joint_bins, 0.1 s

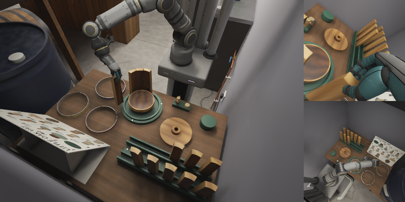R joints 29 31 -13 80 39 83 -118, 451 -199 1031, -1 -6 -100, 39 92 -6, 13, tips 13 26 104, 21 51 105, 7 51 105. Torso joints 575. Base. Camera 892 181 1557, -57 -25 -78, -42 91 2

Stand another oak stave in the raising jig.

129 123 129 138 122 130 114 0 128 128 128 128 128 128 128 128 128 128 128 128 128
